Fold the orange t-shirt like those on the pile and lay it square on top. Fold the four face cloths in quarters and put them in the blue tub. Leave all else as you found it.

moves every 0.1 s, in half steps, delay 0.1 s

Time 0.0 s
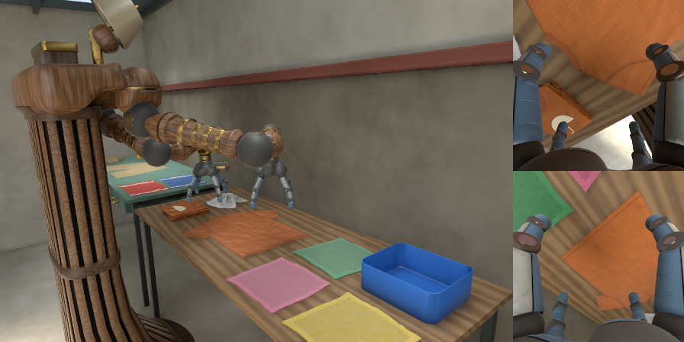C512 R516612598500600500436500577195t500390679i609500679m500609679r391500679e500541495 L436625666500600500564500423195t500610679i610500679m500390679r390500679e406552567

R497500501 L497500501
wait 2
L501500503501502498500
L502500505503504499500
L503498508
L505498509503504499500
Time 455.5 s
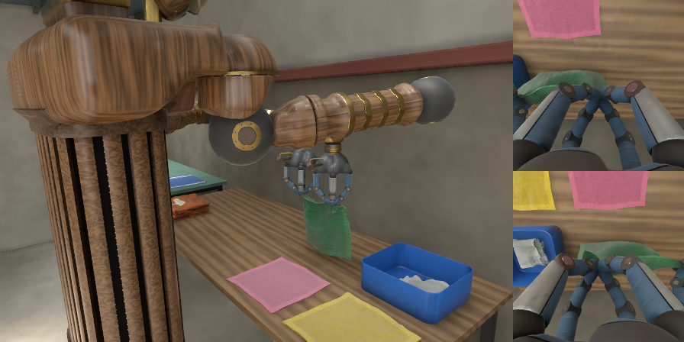C512 R568598542500600500518500598002t500489675i510499673m501510674r489498674e601509445 L545598575500600500402500518004t500515675i510502672m499491672r487498675e448517611

hold
hold
hold
hold
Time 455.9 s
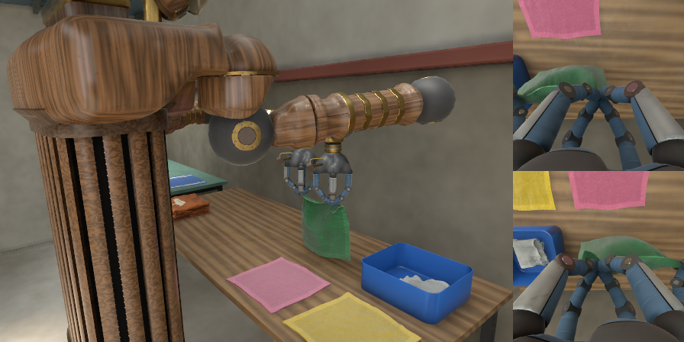C512 R568598542500600500518500598002t500489675i510499673m501510674r489498674e601509444 L545598575500600500402500518004t500515675i510502672m499491672r487498675e448517611

hold
hold
hold
hold
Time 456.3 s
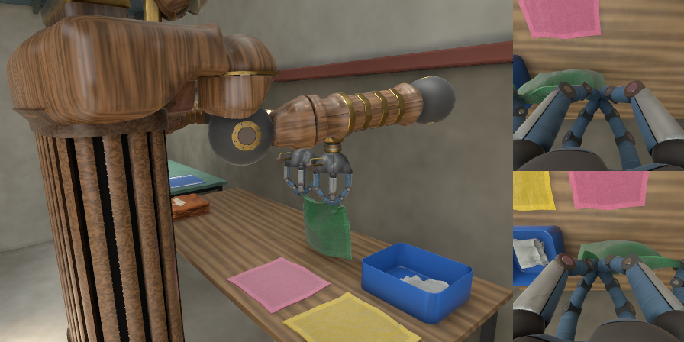C512 R568598542500600500518500598002t500489675i510499673m501510674r489498674e601509444 L545598575500600500402500518004t500515675i510502672m499491672r487498675e448517611

hold
hold
hold
hold
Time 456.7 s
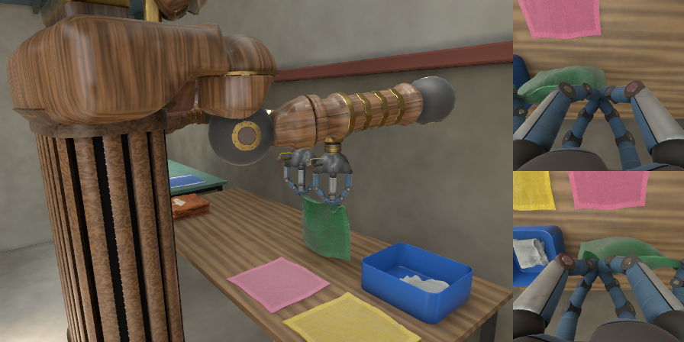C512 R568598542500600500518500598002t500489675i510499673m501510674r489498674e601509444 L545598575500600500402500518004t500515675i510502672m499491672r487498675e448517611

hold
hold
hold
hold
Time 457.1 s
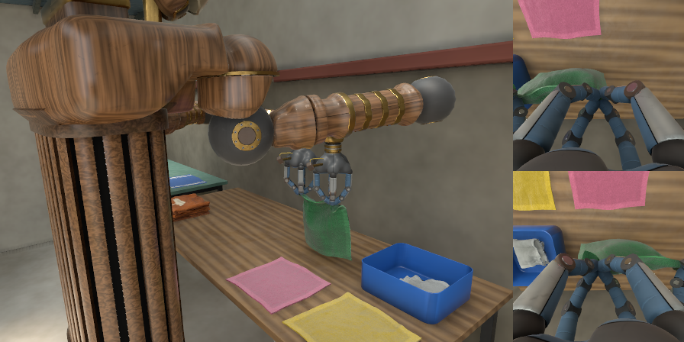C512 R568598542500600500518500598002t500489675i510499673m501510674r489498674e601509444 L545598575500600500402500518004t500515675i510502672m499491672r487498675e448517611

R502508501 L506504501
R507514504 L512508503
R511518505 L517510506
R513520506 L518512509
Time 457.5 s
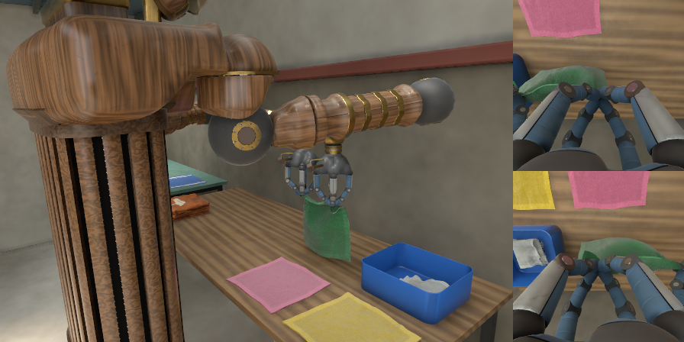C512 R569600542500600500518500598002t500489675i510499673m501510674r489498674e601510445 L547599576500600500402500518004t500515675i510502672m499491672r487498675e449518610

R514524507 L520514510
R516526508 L520514510
R518528509501500498500 L522516511
R519528511e497512512 L522520513
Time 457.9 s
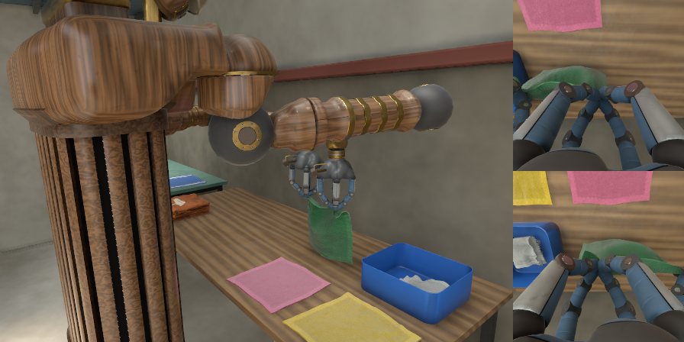C512 R572605544499600500518500598002t500489675i510499673m501510674r489498674e601514446 L551602578500600500402500518004t500515675i510502672m499491672r487498675e453520609

R521528512e497516512 L524524514
R522528515e497520512 L523526516
R523532516e496520513 L523526516
R525532517 L524528514
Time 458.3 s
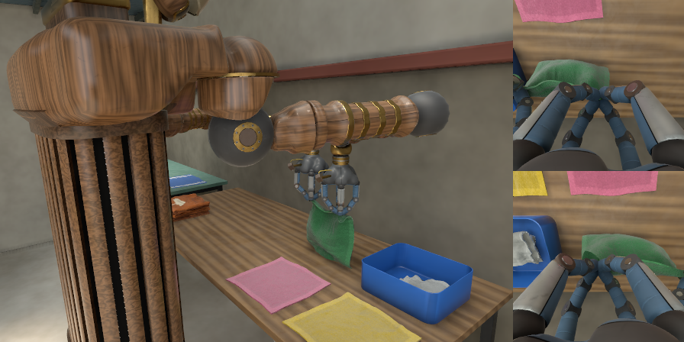C512 R577611547500600500518500598002t500489675i510499673m501510674r489498674e600517448 L556607582499600500402499518004t500515675i510502672m499491672r487498675e457523608

R528530516 L524530514501500498500
R527530518 L523532516e520516490
R527532518 L524532519e523512489
R529532518 L525530517
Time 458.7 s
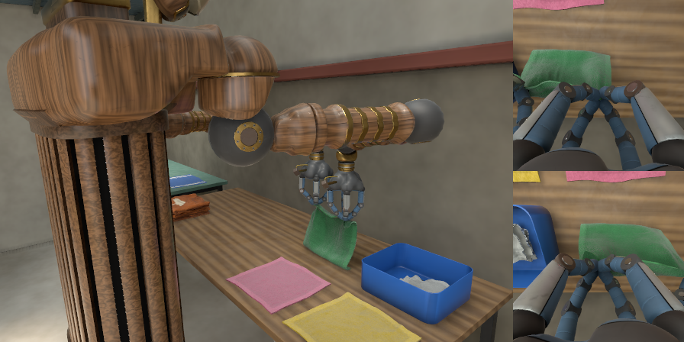C512 R583618551500600500518500598002t500489675i510499673m501510674r489498674e599522452 L562613585500600500402500518004t500515675i510502672m499491672r487498675e461527606

R527534518 L523532516
R527532518 L523530516
R525532517 L523530516
R525532517e489518523 L523530516
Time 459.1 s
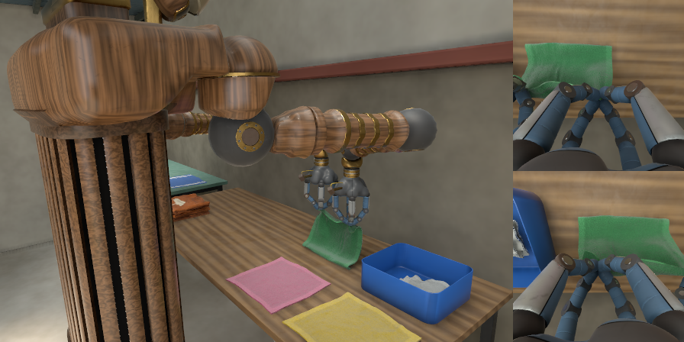C512 R590625556500600500518500598002t500489675i510499673m501510674r489498674e597527455 L568620590500600500402500518004t500515675i510502672m499491672r487498675e466531603

R525530517 L522530513
R523528516 L522528513
R522528513 L522524513
R521528512 L521524512e526510484
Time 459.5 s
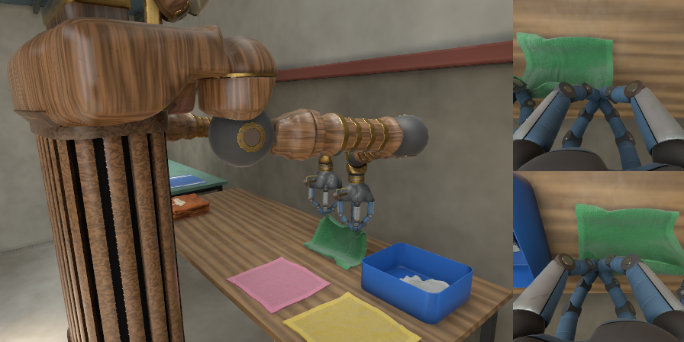C512 R595632560500600500518500598002t500489675i510499673m501510674r489498674e595532460 L573627593500600500402500518004t500515675i510502672m499491672r487498675e471535600

R518524513 L516524512
R516524512 L515522510
R515522510 L515520510
R514518509 L514518509
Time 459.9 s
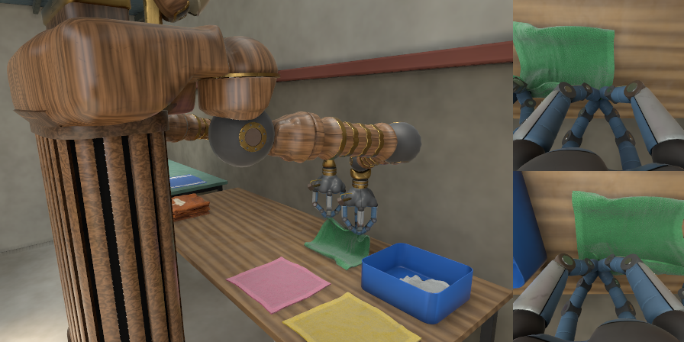C512 R600637563500600500518500598002t500489675i510499673m501510674r489498674e592536464 L577632596500600500402500518004t500515675i510502672m499491672r487498675e476538597

R512516508 L510516507
R508514506 L507514504
R500510500 L499508497
R490504493 L486504491
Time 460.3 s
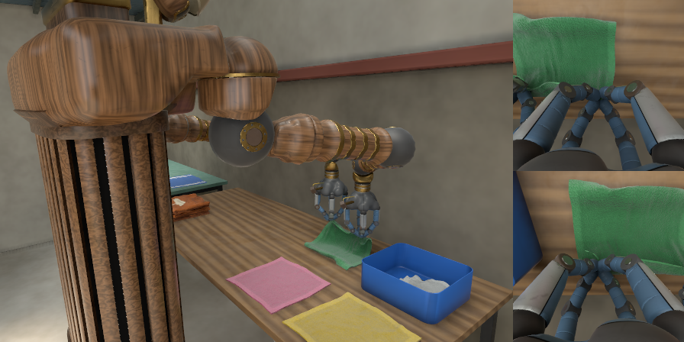C512 R603641565500600500518500598002t500489675i510499673m501510674r489498674e590539466 L580636598500600500402500518004t500515675i510502672m499491672r487498675e479540595

R484504488e504496495 L479504488
R479506488 L475508483
R478508485 L473510482
R477510482 L472512480e481500511
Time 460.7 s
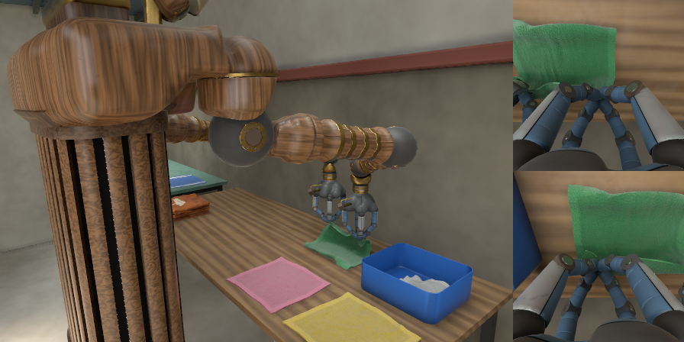C512 R600642563500600500518500598002t500489675i510499673m501510674r489498674e591539465 L577637596500600500402500518004t500515675i510502672m499491672r487498675e475541597

R477510482 L472512480
R477512484 L472512480
R477512484 L473514482
R481510484499500502500 L477516484
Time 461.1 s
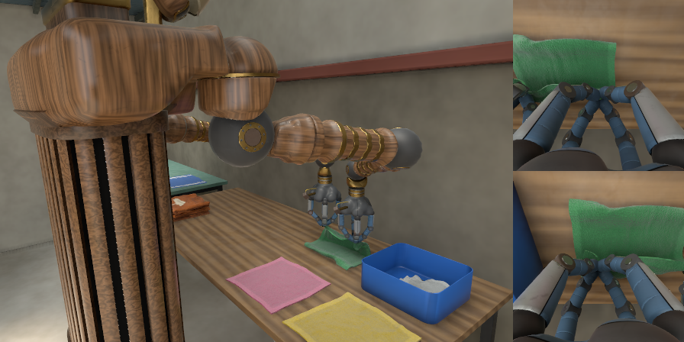C512 R595645560500600500518499598002t500489675i510499673m501510674r489498674e593539461 L571639592500600500402500518004t500515675i510502672m499491672r487498675e470542600

R485508486 L480514486
R487508489 L486510489
Re499494502 L492504494
R496502498 L495502496
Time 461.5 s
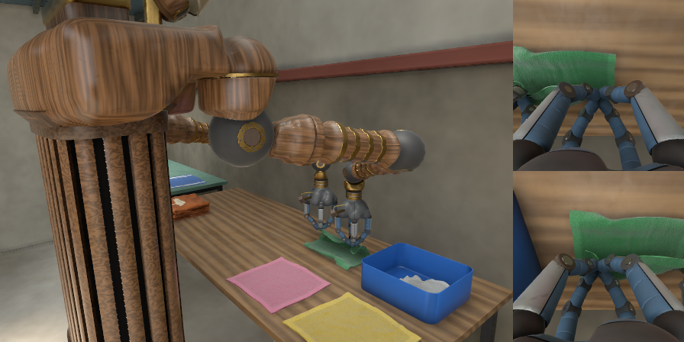C512 R592647557500600500518500598002t500489675i510499673m501510674r489498674e594540459 L567642589500600500402500518004t500515675i510502672m499491672r487498675e467543601

hold
hold
hold
hold
R495492496 L497490496500498500500
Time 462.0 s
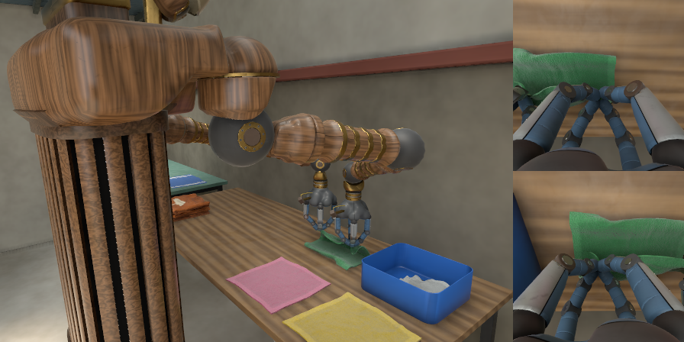C512 R592647557499600500518500598002t500489675i510499673m501510674r489498674e594539460 L566643589500600500402500518004t500515675i510502672m499491672r487498675e467543601

R494482495501502498500 L495482496
R492476494501504498500 L493474496500496500500e500482504
R490474493500504500500 L493472496500496500500
R489470490499504502500 L491468496500496500500
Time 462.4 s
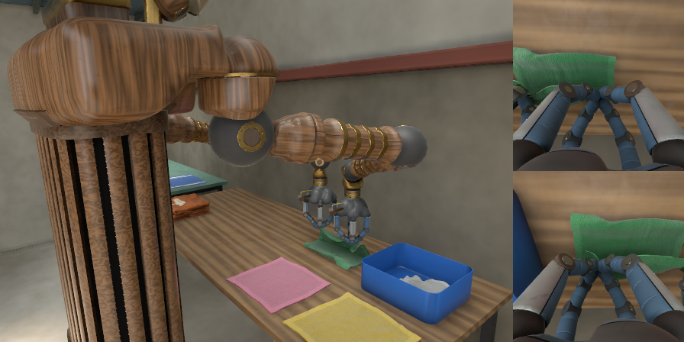C512 R591644557500600500520499598002t500489675i510499673m501510674r489498674e595537458 L566639588500600500401500516004t500515675i510502672m499491672r487498675e466541602

R487466489500506500500 L488466492500496500500
R486464489500506500500 L488462492500494500500
R482464487500506500500 L486462491500494500500
R480464486500506500500 L483460489500494500500e489478508
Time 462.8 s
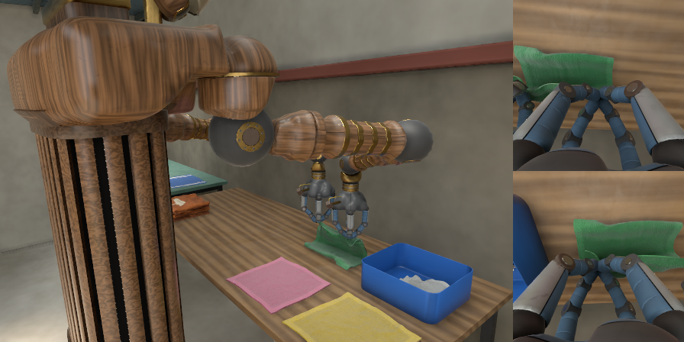C512 R588636555500600500524500597002t500489675i510499673m502510674r489498674e596533456 L564632587500600500401500513004t500515675i510502672m499491672r487498675e463537604

R480462486499506502500 L481460489499494502500e489474508
R478462487499506502500 L479460488499494502500e489476508
R477464484500506500500e506472492 L480462486500492500500e485482508
R475462483500508500500 L478462485500492500500e485480508
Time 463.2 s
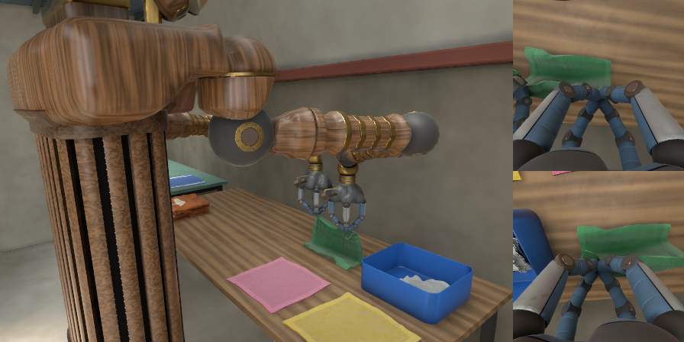C512 R584628552500600500528500596002t500489675i510499673m502511674r489498674e598528453 L560623585500600500400500508004t500515675i510502672m499491672r487498675e460532606

R473462482499508502500 L476462486500492500500e488478507
R472466480497510501500 L474464485499490502500
R469468481500510500500 L473466482499488502500
R468468480500512500500 L471468482500488500500
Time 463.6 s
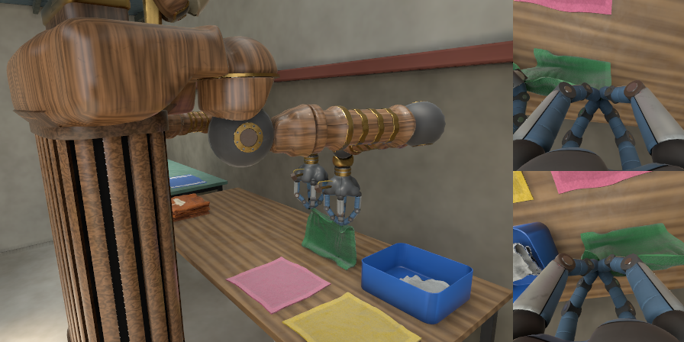C512 R578620548500600500534500594002t500489675i510499673m502511674r489498674e600522450 L555615582500600500400500501004t500515675i510502672m499491672r487498675e456527608

R468468478499512502500 L469470481500490500500
R468470478499512502500 L468470480499490502500
R466472479500510500500e502474492 L466472479499488502500t500487492e479480507
R466474479500510500500 L466474479500488500500e479478507
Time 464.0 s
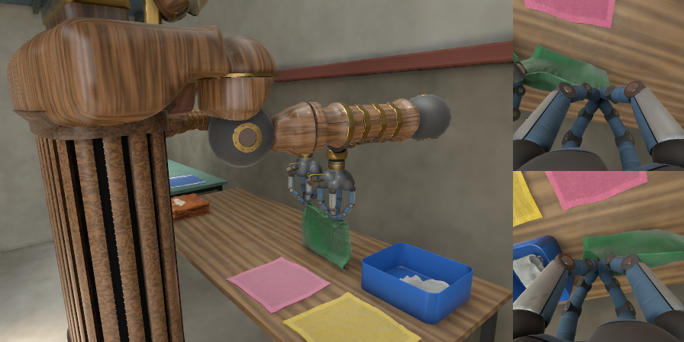C512 R572613544500600500543500590002t500489675i510499673m502511674r489498674e601518447 L549607578500600501400500493004t500515675i510502672m499491672r487498675e451524610

R465474476499510502500 L466474479500490500500
R467476477499510502500 L466476479497490501500
R468480480498510499500 L466480479499490502500
R469482481498510499500 L468482480500492500500
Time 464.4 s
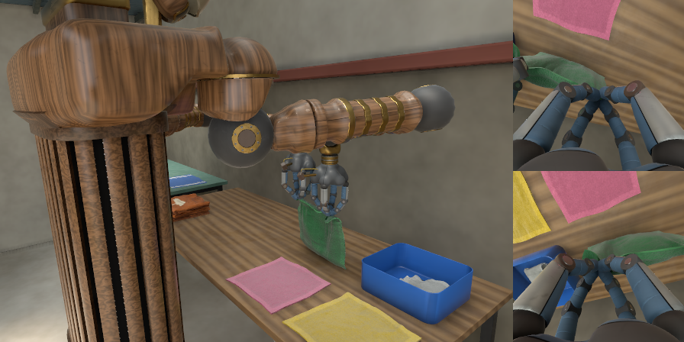C512 R564607539500600501549500587002t500489675i510499673m502510674r489498674e601513444 L541602573500600500401500485004t500515675i510502672m500491672r487498675e445520612

R469484481499508502500 L469484481500492500500
R471486482499508502500m500482488 L471488482499492502500e485488504
R475488483500508500500i483501489 L473490482499494502500
R478492487500506500500t500494505i508501506m500508506r494501505 L477492484500494500500
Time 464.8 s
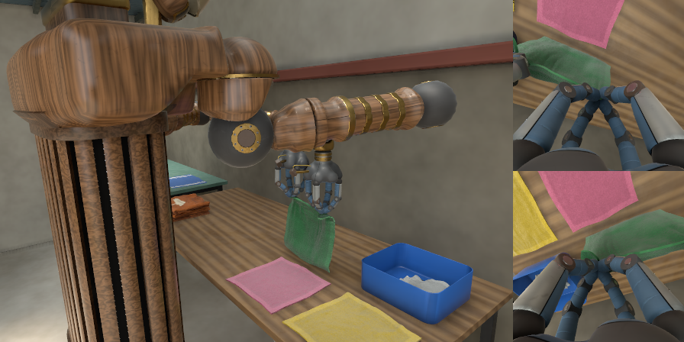C512 R558603535500600500555500583000t500489675i510499673m500509673r490499674e601511443 L535598569500600500402500478004t500515675i510502672m500491672r487498675e441518613

R481494489500504500500t500497505i505501506m500505506r496501505 L481494489
R488496492t500499504m500503505r498501504 L488496492499498502500
Rt500504500i498500501m500498501r503500501 L495498496
Rt500506500i495500500m500494500r505500500
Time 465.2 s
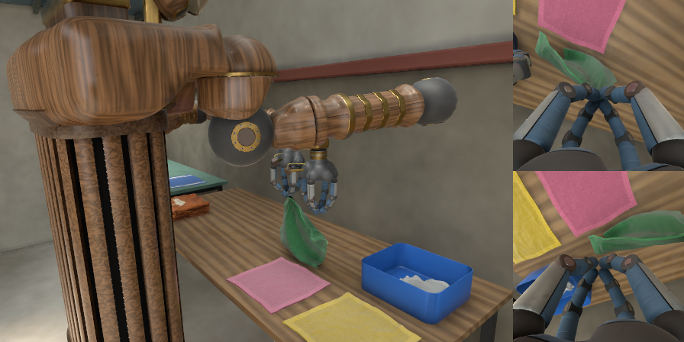C512 R554602533500600500558500581009t500486679i515500679m500515679r486500679e601510443 L531597567500600500403500475004t500515675i510502672m500491672r487498675e438517613

Rt500506500i495500500m500494500r506500500
Rt500506500i495500500m500494500r506500500
Rt500505498i493500499m500494498r507500498
Rt500508496i492500496m500490495r509500495
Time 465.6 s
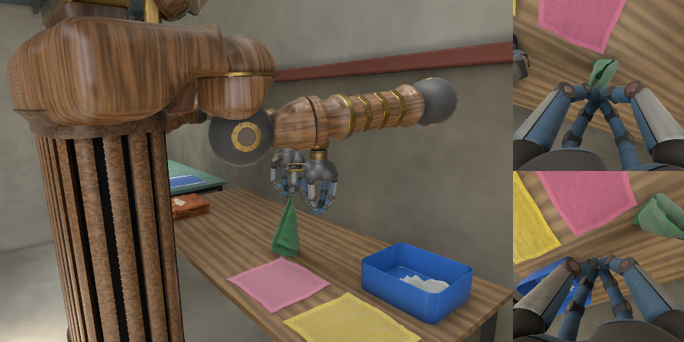C512 R554602533500600500558500582003t500490681i513500680m500512681r488500681e601510443 L531597567500600500403500475004t500515675i510502672m500491672r487498675e439517613

Rt500507496m500491495r509500495
Rm500491495
Rt500507496i492499495m500490495r509500495
Ri492500496
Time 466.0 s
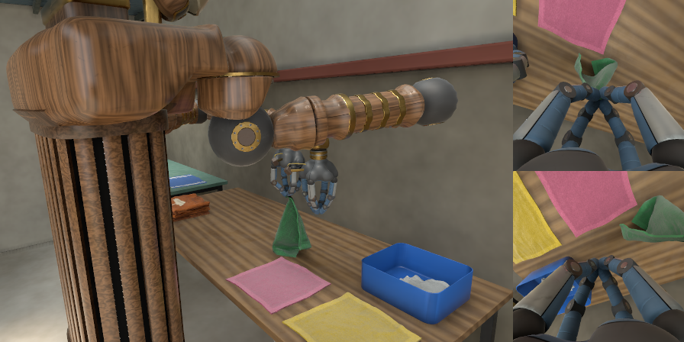C512 R554602533500600500558500582001t500490681i512501680m500511681r488500681e601510443 L531597567499600500403500475004t500515675i510502672m500491672r487498675e439517613

Rm500491495
hold
Rt500506496m501491495r508500495
Rr508501496
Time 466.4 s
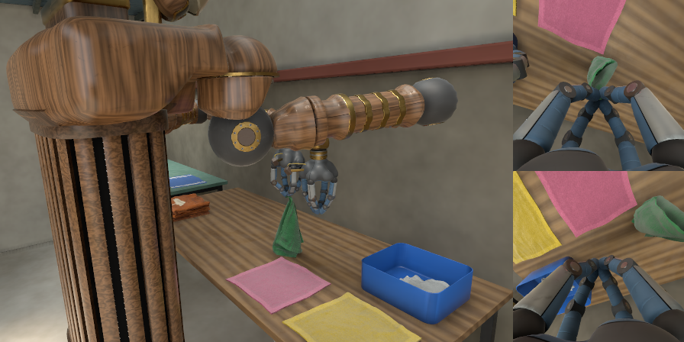C512 R554602533500600500558500582001t500491680i512501680m500511681r488501681e601510443 L531597567499600500403500475004t500515675i510502672m500491672r487498675e439517613

Ri493500496
Rt500506497
Rm501492495
Rr507501496
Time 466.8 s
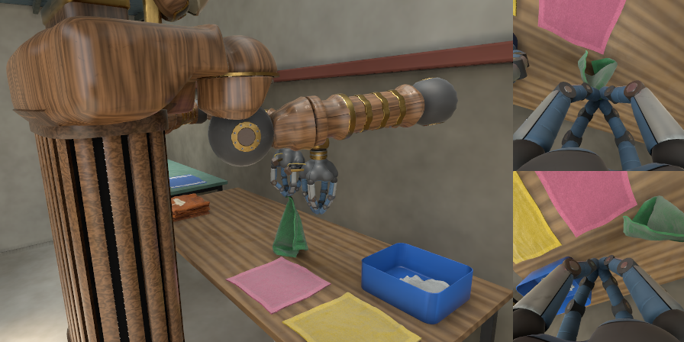C512 R554602533500600500558500582001t500490680i512500680m500511681r488501681e601510443 L531597567499600500403500475004t500515675i510502672m500491672r487498675e439517613

hold
Rt500505497
Rm501492496r507501496
hold
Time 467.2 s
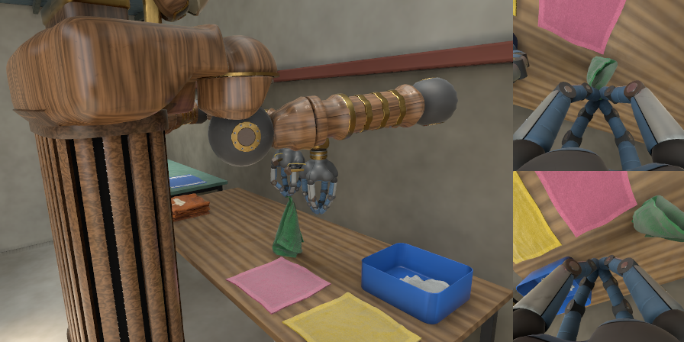C512 R554602533500600500558500582001t500490680i512501680m500511680r488501680e601510443 L531597567499600500403500475004t500515675i510502672m500491672r487498675e439517613

Rt500505497i494499496
hold
Rr506502496
hold
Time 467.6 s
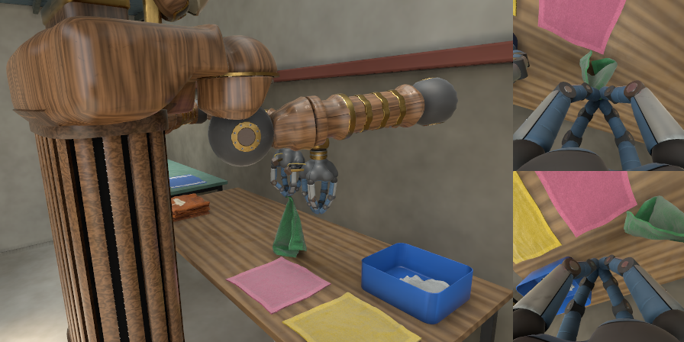C512 R554602533500600500558500582001t500490680i512500680m501511680r488501680e601510443 L531597567499600500403500475004t500515675i510502672m500491672r487498675e439517613

hold
Rt500504497
Rr506501497
hold
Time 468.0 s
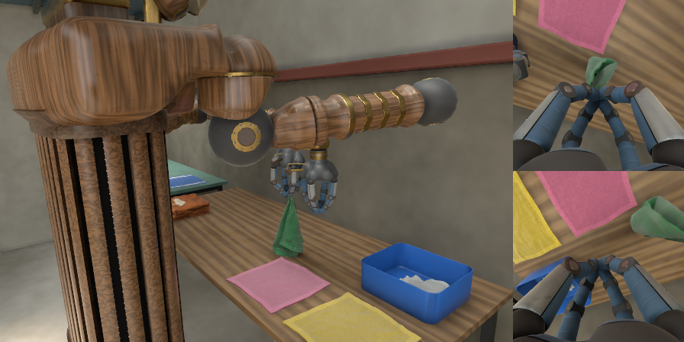C512 R554602533500600500558500582001t500491679i513500680m501511680r488501680e601510443 L531597567499600500403500475004t500515675i510502672m500491672r487498675e439517613

Ri494499497m500493496
hold
hold
hold
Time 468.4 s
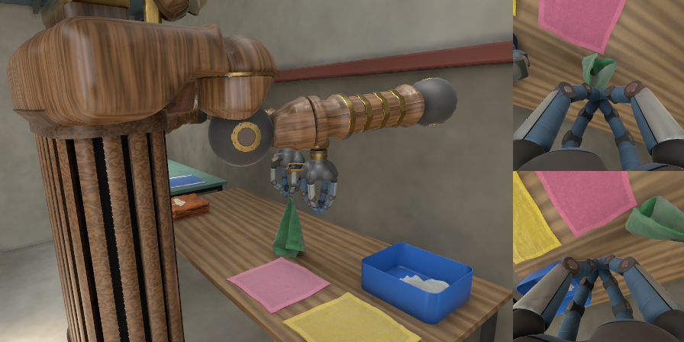C512 R554602533500600500558500582001t500490679i512500680m501511680r488501680e601510443 L531597567499600500403500475004t500515675i510502672m500491672r487498675e439517613

hold
hold
Rr505501497
Rm501494496
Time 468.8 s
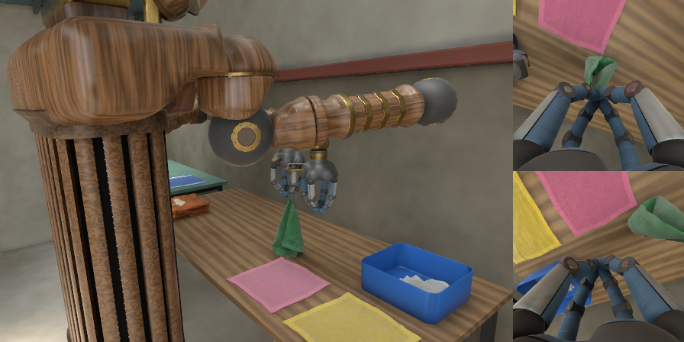C512 R554602533500600500558500582001t500490679i512500680m501511680r488501680e601510443 L531597567499600500403500475004t500515675i510502672m500491672r487498675e439517613

Ri495499497
hold
Rr505500497
Rt500504498
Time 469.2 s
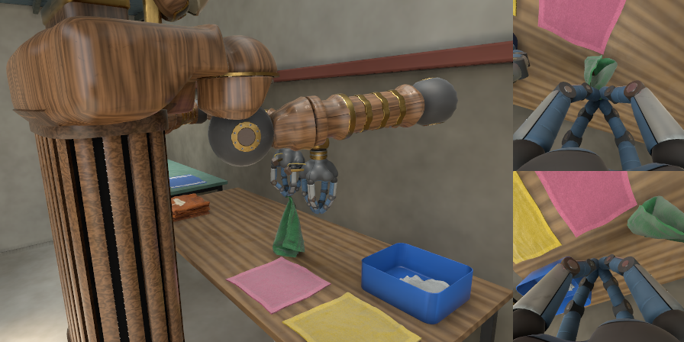C512 R554602533500600500558500582001t500490679i513500679m501511679r488501679e601510443 L531597567499600500403500475004t500515675i510502672m500491672r487498675e439517613

hold
hold
Rm500494497
Rt500504497
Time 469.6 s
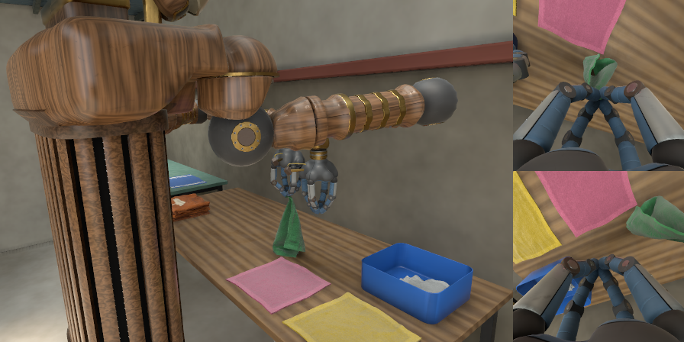C512 R554602533500600500558500582001t500490679i513500679m501511679r488501679e601510443 L531597567499600500403500475004t500515675i510502672m500491672r487498675e439517613

Ri495498497
hold
Ri495499497m500495497 L499500502
Rt500504498 L499504511500504500500
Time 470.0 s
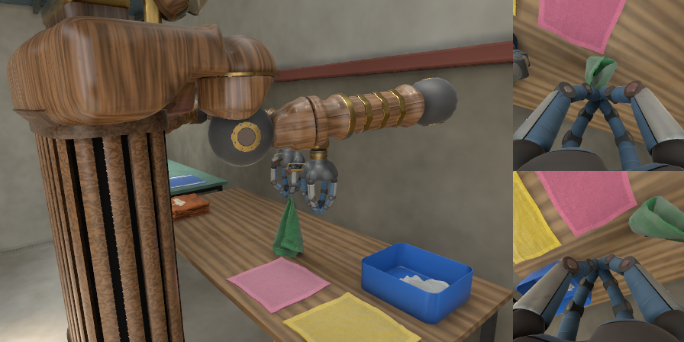C512 R554602533500600500558500582001t500490679i513499679m501511679r488501679e601510443 L531597567499600500403500475004t500515675i510502672m500491672r487498675e439517613

Rt500498500i501499500m500500499r498500500 L498506521500506500500
Rt500500499i499499500m500499500r501500500 L499508530500508500500
Ri499499500r501500500 L499510535501510498500
Rt500501500r501501500 L499512538501510498500
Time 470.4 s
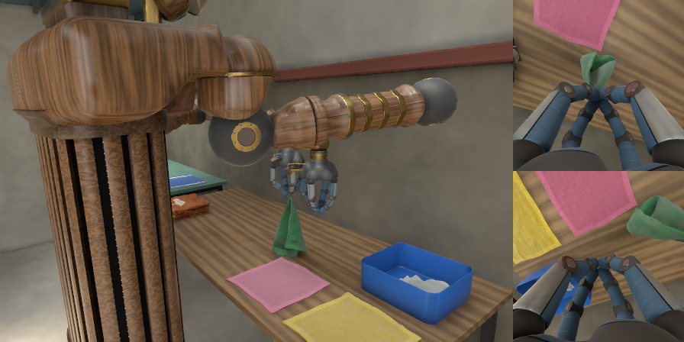C512 R554602533500600500558500582004t500488679i514499679m501511679r487501679e601510443 L531598572499600500402499479004t500515675i510502672m500491672r487498675e437517613

Rm500498499r502501500 L500514542500512500500
Ri497499500 L498516546500512500500
Rt500502499i497499499r503501499 L497520547503514499500e483504503
L497522547503514499500e488504503
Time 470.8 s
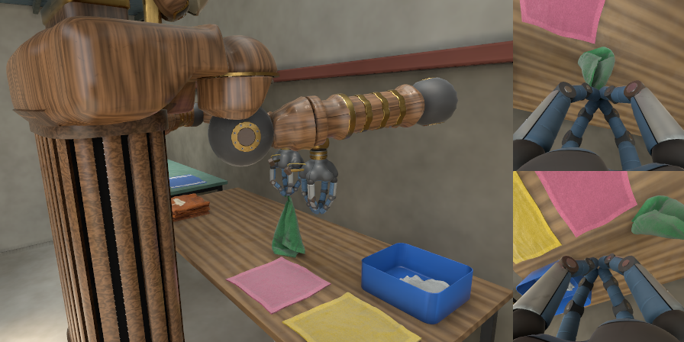C512 R554602533500600500558500582004t500488679i514499680m501511680r487501680e601510443 L531601581500600499401500488004t500515675i510502672m499491672r487498675e433520614

Ri496499499m499498499 L496522549500514500500e486508502
Rr503501499 L496526549500516500500
Rt500502499m499501499 L495532551501516498500r519502487
L497538552501516498500
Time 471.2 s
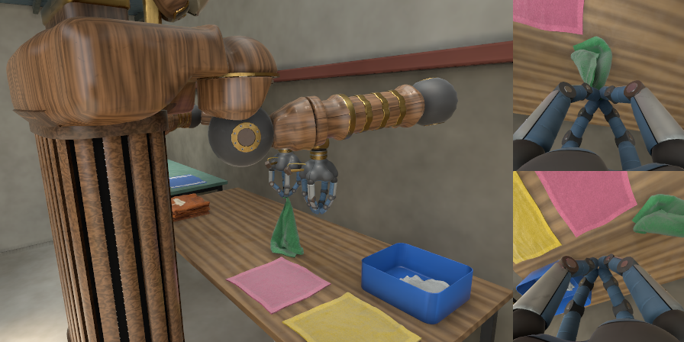C512 R554602533500600500558500582004t500488679i513499681m501511680r487501680e601510443 L530606592500600500400500499004t500515675i510502672m500491672r487498675e430522614

Rt500499498i498499497m499498498r502501497 L497540552503516499500
Rt500501498i495499496m499495497r504501496 L496542549502516501500i485498491
Rt500501498 L494546548502516501500e498518499
L492548549501516498500m501515491e494520499
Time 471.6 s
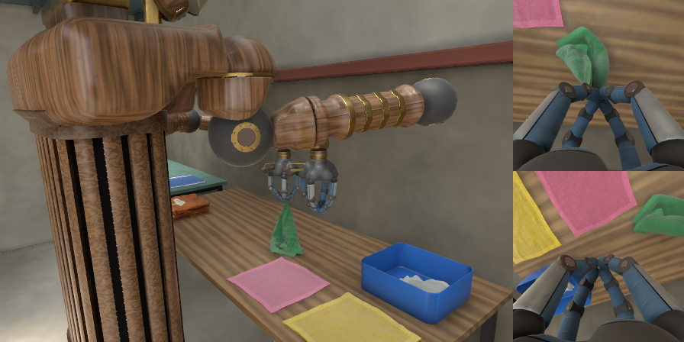C512 R554602533500600500558500582005t500487678i512498679m501512679r488501679e601510443 L530614604500600499401500512004t500514675i509502672m499491672r487498675e428527614

L488548548501516498500e494522499
L486548542501516498500
L485546540503516499500t500487492m501515490
L481544540502512501500i485498490
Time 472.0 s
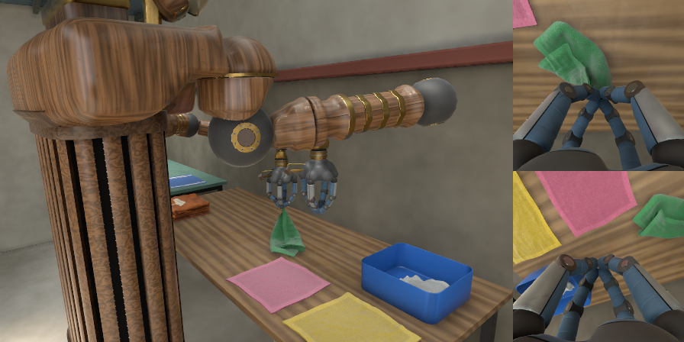C512 R554602533500600500558500582005t500487678i512498679m501511678r488501678e601510443 L528625614500600499403500524004t500515675i509502672m499491672r487499675e426532614

Rt500501499i496500497 L479544539502510501500
L480544537501508498500
L481542535501508498500e490518497
Ri496500498 L482540533502508501500
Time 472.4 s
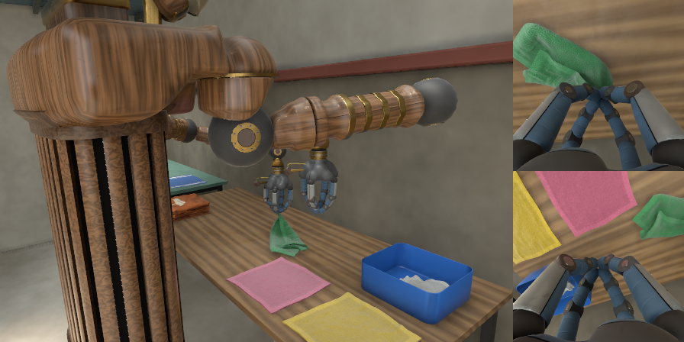C512 R554602533500600500558500582005t500487678i512498678m501511678r488501678e601510443 L523635623500600499405500532004t500515675i509502672m499492672r487499675e423537614

L483536530502508501500
L483536525501508498500
L481534524501508498500
L482530523502506501500
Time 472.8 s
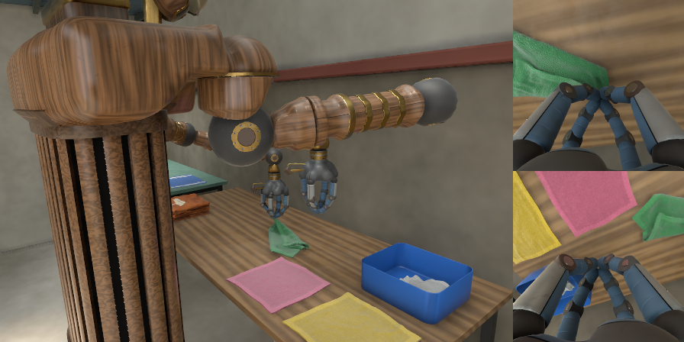C512 R554602533500600500558500582005t500487678i512498679m501511678r488501678e601510443 L520643630500600499408500538003t500515675i509502672m499492672r487499675e422541613

L483526521502506501500
L486524515
L488520512501502498500e498506499
L493510505
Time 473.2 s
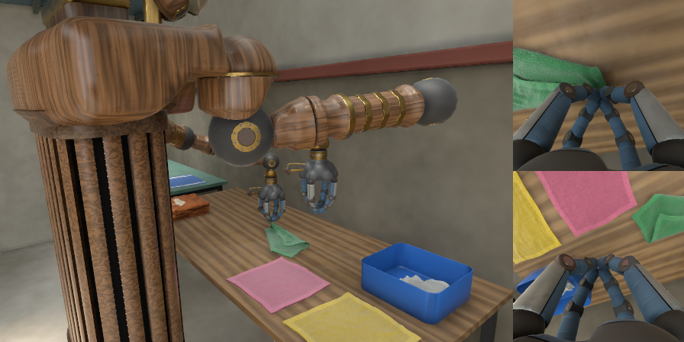C512 R554602533500600500558500582005t500487678i512498679m501511678r488501678e601510443 L516650635500600500409500542003t500515675i509502672m499492672r487499675e420545612

L497502501502502501500
hold
L501500498500500500500
hold
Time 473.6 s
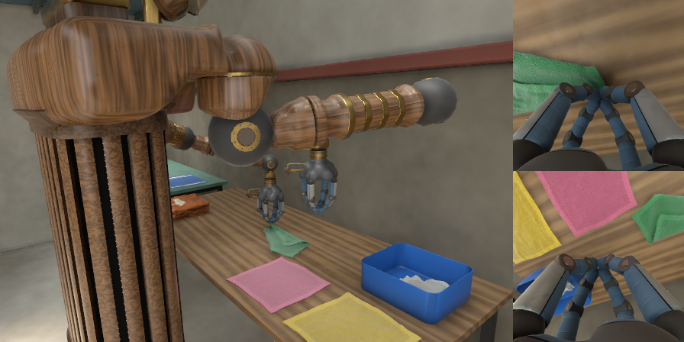C512 R554602533500600500558500582005t500487678i512498679m501511678r488501678e601510443 L515651636500600500410500543003t500515675i509502672m499492672r487499675e421544612

Rr503501498
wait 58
Rt500501499i495500497m499497498r504501498
Rt500489504i510500503m499509503r490501503
Rt500462510i555500512m499535510r445501512
Rt500433509i601500501m499575508r400502502
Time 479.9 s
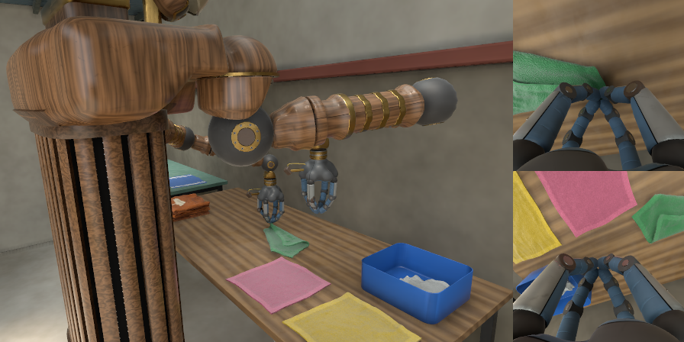C512 R554602533500600500558500582007t500485678i513498679m501512678r487501679e601510443 L516651636500600500410500543003t500515675i509502672m499492672r487499675e420545612

Rt500423500i618501478m500590498r387500482
Rt500443494i583501472m500568492r412500467
Rt500469493i543501476m500536491r453499472
Rt500484495i512501490m500514495r478499483
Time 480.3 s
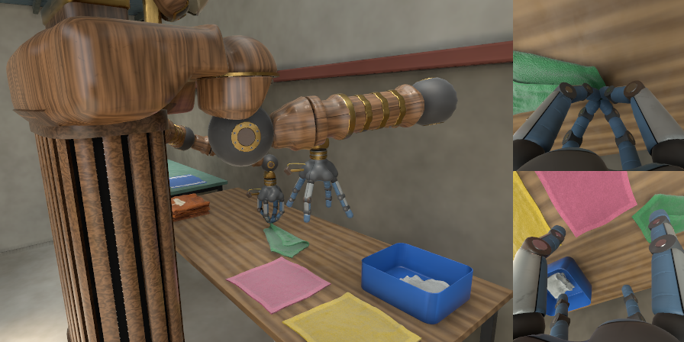C512 R554602533500600500558500582173t500405684i628499672m500597684r375502674e601510443 L516651636500600500410500543003t500515675i509502672m499492672r487499675e420545612

Rt500490497i508501493m500505498
hold
Rt500502499i508500493m500498499
R498502499500496500500t500507501i506500495m500493502r501499501
